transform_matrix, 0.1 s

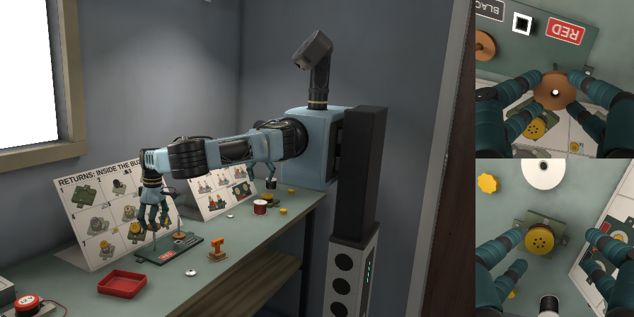R 377 -239 131, 0 0 -100, 94 35 0, 61, tips 19 -39 131, 19 38 131, -19 38 131, -19 -39 131. L 448 347 105, 0 0 -100, -26 97 0, 24, tips 19 20 130, 19 -20 130, -19 -20 130, -19 21 130. Base. Camera -385 1176 622, 51 -82 -24, -84 -54 3
right matrix: -0.348 0.938 0.000 0.377 0.938 0.348 -0.003 -0.239 -0.003 -0.001 -1.000 0.131; gripper: 0.061; thumb: 0.019 -0.039 0.131; index: 0.019 0.038 0.131; middle: -0.019 0.038 0.131; ring: -0.019 -0.039 0.131
left matrix: -0.966 -0.260 0.001 0.448 -0.259 0.966 0.004 0.347 -0.002 0.004 -1.000 0.105; gripper: 0.024; thumb: 0.019 0.020 0.130; index: 0.019 -0.020 0.130; middle: -0.019 -0.020 0.130; ring: -0.019 0.021 0.130
base: 0.000 0.000 0.000

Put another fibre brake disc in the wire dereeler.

right matrix: -0.348 0.938 0.000 0.377 0.938 0.348 -0.001 -0.240 -0.001 0.000 -1.000 0.131; gripper: 0.062; index: 0.019 0.039 0.131; middle: -0.019 0.039 0.131
left matrix: -0.966 -0.260 0.002 0.447 -0.260 0.966 0.004 0.348 -0.003 0.003 -1.000 0.073; gripper: 0.009; thumb: 0.019 0.011 0.127; index: 0.020 -0.006 0.125; middle: -0.018 -0.004 0.124; ring: -0.018 0.005 0.125
